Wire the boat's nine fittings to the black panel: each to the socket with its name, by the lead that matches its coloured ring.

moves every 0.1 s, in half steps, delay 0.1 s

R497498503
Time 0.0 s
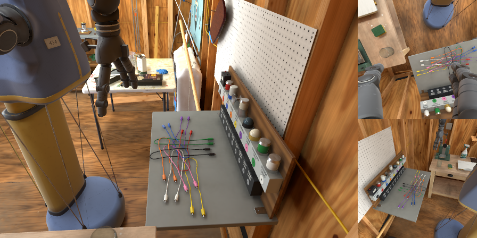C533 R453580409500600500528500596152t500408677i515590678m485590678e356455371

hold
hold
R499496504
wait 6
R495498503
R494498501 B502501500
R490496500 B504503500
R488496497 B505505500
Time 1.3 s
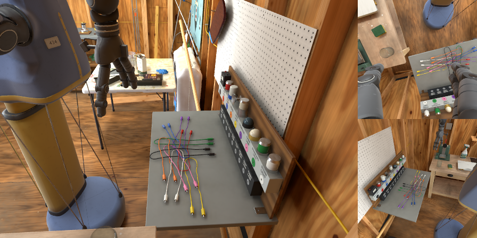C533 R452580409500600500528500596152t500408677i515590678m485590678e356455371

R484498496 B506506500
R481496495 B508507500
R475496492 B509508500
R473498492 B510509500
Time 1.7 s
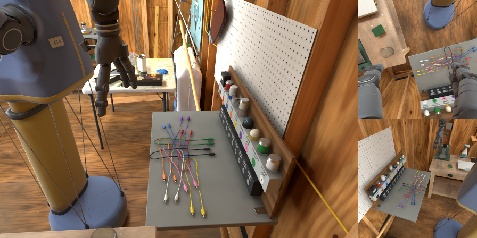C533 R453580409500600500528500596152t500408677i515590678m485590678e356455371

R471498491 B510510500
R472498489 B511510500
R472496489 B512510500
R472496489 B512510500
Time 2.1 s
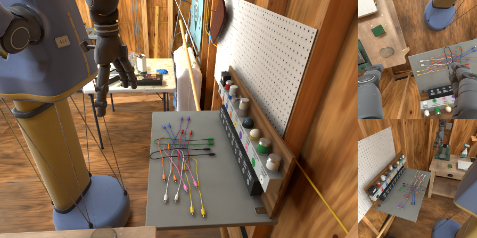C533 R452580409500600500528500596152t500408677i515590678m485590678e355457372

R471498491 B511510500
R471498491 B511510500
R473496492 B510510500
R477496493 B509509500
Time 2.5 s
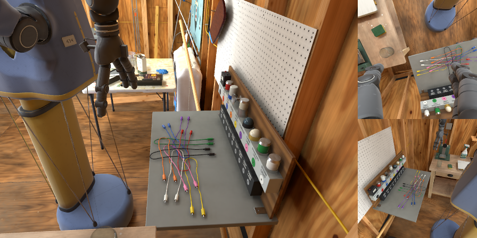C533 R452580409500600500528500596152t500408677i515590678m485590678e354459372

R479496495 B508507500
R481498495 B507506500
R485498494 B506505500
R488496497 B505504499
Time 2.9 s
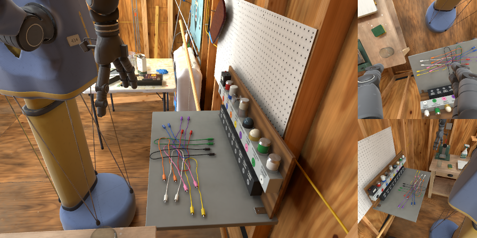C533 R452580409500600500528500596152t500408677i515590678m485590678e354461373

hold
hold
hold
hold
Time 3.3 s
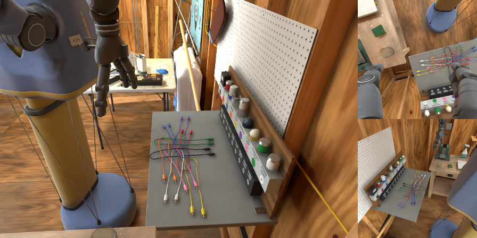C533 R452580409500600500528500596152t500408677i515590678m485590678e353461373

hold
R499498504
hold
hold
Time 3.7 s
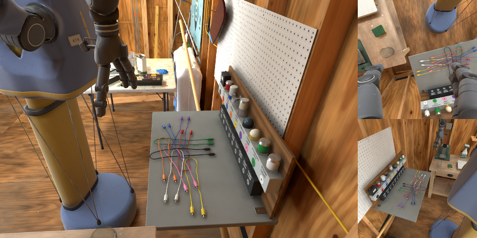C533 R452580409500600500529500596152t500408677i515590678m485590678e354461373

Rt500501500i500499500m500499500
R498500508t500509500i500491500m500491500
R501504513t500512500i500488500m500488500
Rt500511500i500489500m500489500
Rt500509499i500490499m500490499
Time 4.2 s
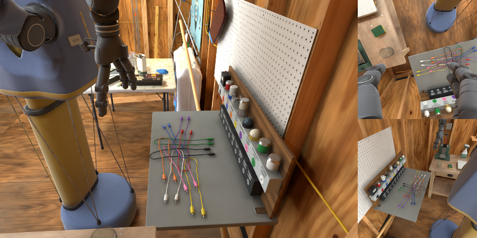C533 R452581410500600500529500596144t500416677i515582679m485582679e355461373

Rt500507500i500489500m500489500
Rt500506500i500489500m500489500
Rt500506500i500489500m500489500
Rt500507500i500489500m500489500
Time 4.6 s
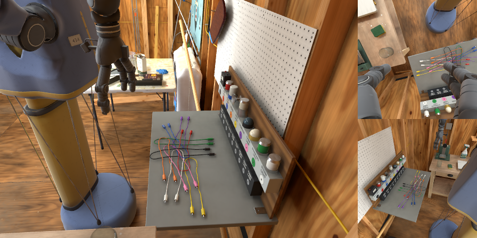C533 R452581410500600500529500596121t500426677i515569678m485569678e355461373

R499496506t500507500i500489500m500489500
R498494508t500508500i500489500m500489500
Rt500508500i500489500m500489500
Rt500509499i500488497m500488497
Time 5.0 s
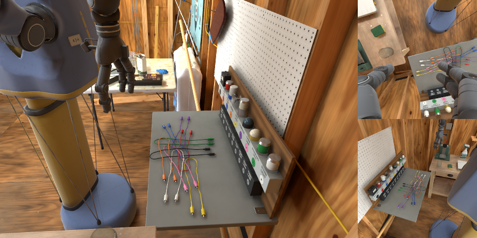C533 R452581410500600500529500596100t500434677i515556678m485556678e355461373

Rt500509500i500488492m500488492
Rt500509500i500488487m500488487
Rt500509500i500488485m500488485
Rt500511494i500489489m500489489
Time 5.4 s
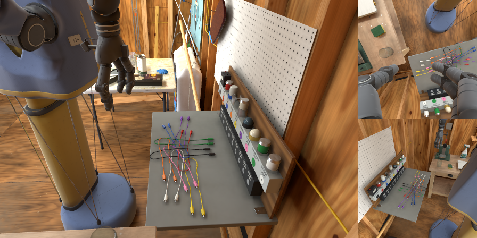C533 R452581410500600500529500596073t500445677i515541671m485541671e355461373

R497496503t500512490i500490494m500490494
R496496501t500512485i500491498m500491498
R496498499500502500500t500512486i500494499m500494499
R495498497500502498500t500510491i500495500m500495500
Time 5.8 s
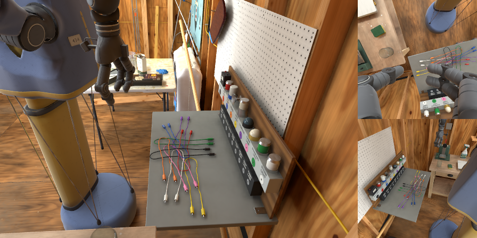C533 R452580410500600500529500596046t500459667i515528660m485528660e354461373

R495498497500502498500t500508496i500495500m500495500
R493500494500504498500t500506499
R491500494500504498500t500505500e483510492
R490500491500504498500t500507500e481510493
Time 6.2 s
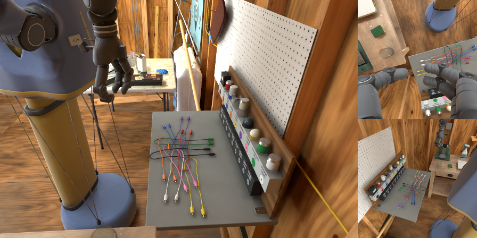C533 R451581408501600501531499595029t500470658i515522660m485522660e352463372

R490498489500504498500t500504499i500498499m500498499e479514491
R490500489502506499500t500502500i500499500m500499500e477518486
R489502487502506499500t500502499i500497499m500497499e475520486
R489502487501506496500t500506498i500494498m500494498e473522485
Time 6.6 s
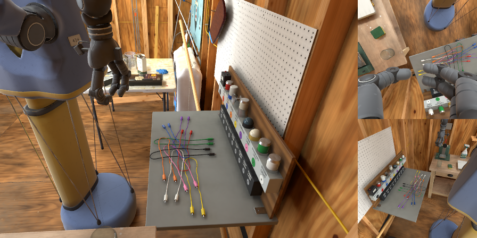C533 R450581406502600502534497594022t500476658i515520660m485520660e348464371

R487502487501506496500t500502501i500501501m500501501e471524485
R487504487503508497500i500503501m500503501e471526485
R487506487503508497500t500498502e470526487
R485506484503508497500e468528486
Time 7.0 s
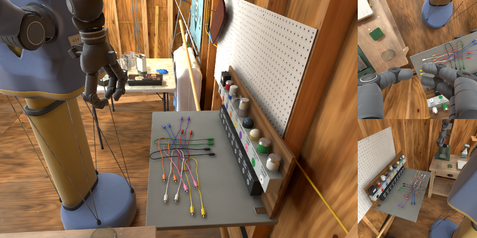C533 R447583402505600504539495592018t500479658i515519660m485519660e341469368

R485506484503508497500e467532484
R485508486503508497500e467534482
R485512486503508497500e467536482
R485512486505508497500e465538482
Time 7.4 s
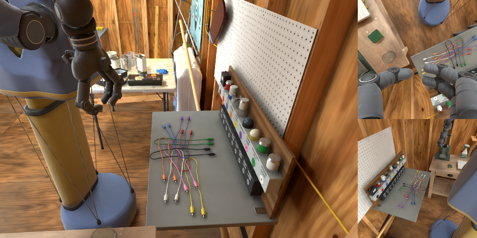C533 R444585398508599506544491589021t500478659i515521660m485521660e334474365

R484514488505508497500e465540484
R484516490505508497500e465544482
R486518491505508497500e465546482
R488518491505508495500e467548482
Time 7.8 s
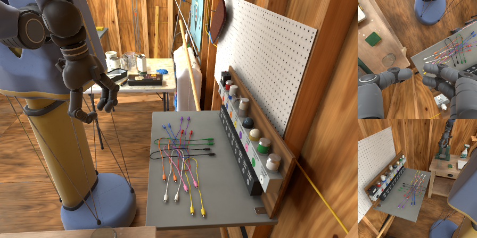C533 R441589394511599510549486586021t500478659i515521660m485521660e327482362

R489520493505508495500e467552482
R488522497507508496500e471554483
R490526500507506497500e474556481
R492526500507506497500e475558482
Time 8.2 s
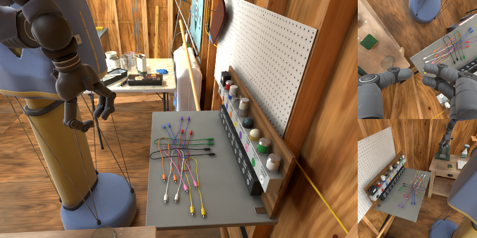C533 R439594392515598514554480582021t500478659i515521660m485521660e320492359

R495528503507506496500
R496528507507506496500
R498530510507506497500e484562482
R501532513509504498500e486568480
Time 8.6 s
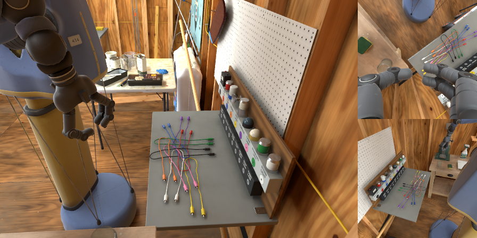C533 R438601392519596520557473578021t500478659i515521660m485521660e316504355

R503532515509504496500e489568485
R504532519509504496500e491566488
R507532524509504498500e497562487
R510534527509502498500e505558489
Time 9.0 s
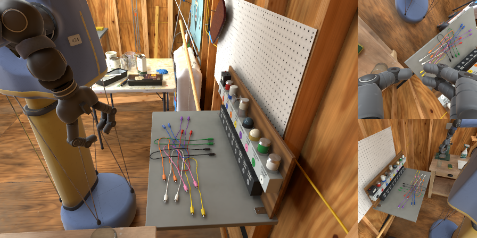C533 R438609395522594526558466574021t500478659i515521660m485521660e314519351

R514532530509500498500e509554490
R517532533509500498500e509558488
R518532535507500497500e511554488
R519530540507498497500e515550489
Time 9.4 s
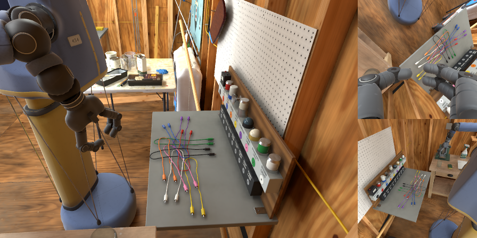C533 R442617401523592532558460571021t500478659i515521660m485521660e317534348

R521528544509498498500e520546492
R522528546509498498500e522544493
R523526549507496497500e526546496
R525524551507496497500
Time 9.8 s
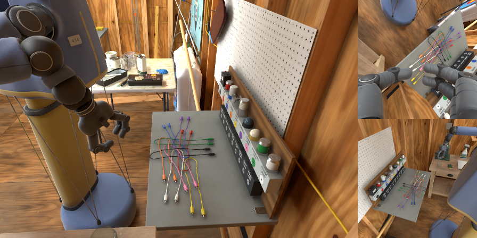C533 R447624410524589538557455569021t500478659i515521660m485521660e323547346

R527522552507494497500
R526522553504494499500e543530494
R528520558504494499500e546518494
R533520569504492499500e555524494
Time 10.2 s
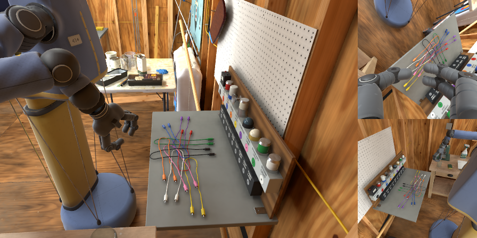C533 R452629420523587543553451569021t500478659i515521660m485521660e331560345

R537522579504490499500e567534495
R535518578504488499500e568534498
R530514565502490499500e562524500
R523510559500490498500e553516500
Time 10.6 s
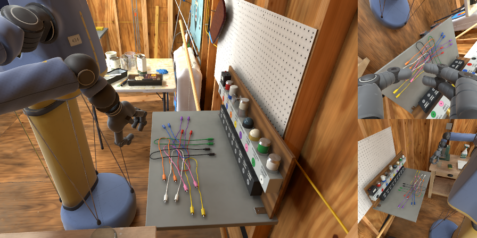C533 R459634434521586547548449571021t500478659i515521660m485521660e346567344

R521508560500490498500e557516503
R519506560500490500500e559512504
R519506560498490500500e559508504
R519506558498488500500e564508507
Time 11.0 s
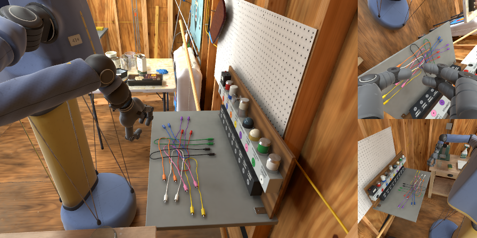C533 R464636446518585549542448574021t500478659i515521660m485521660e360570344

R518504556498488500500e564504509
R516504553496490499500e560496508
R514502553494490499500e560492508
R513500550494488499500e561490510
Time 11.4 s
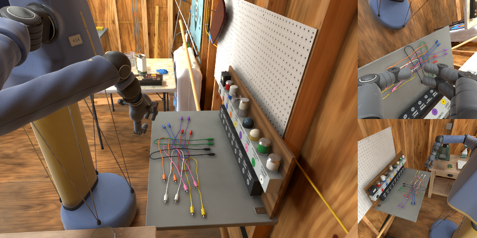C533 R469638458514586548536450579021t500478659i515521660m485521660e376571346

R512502546494488499500e559486512
R510502544492488498500e557482511
R509502541492490498500e556478513
R507500539492490498500e554478515
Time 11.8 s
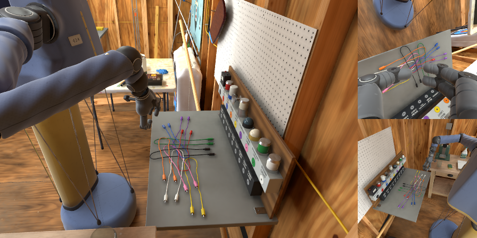C533 R472639467510589545528454584021t500478659i515521660m485521660e391568349

R506500536492490498500e550472514
R505502532490490500500e554474517
R506502528490490500500e553470519
R506500526490490498500e545470517
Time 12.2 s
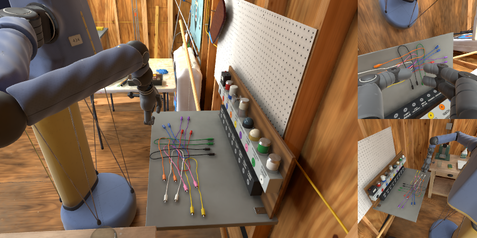C533 R473640475508591540521459589021t500478659i515521660m485521660e405563353

R503500523490490498500e545466519
R501500521488492497500e543464518
R504500517488492497500e542464520
R505500514488492499500
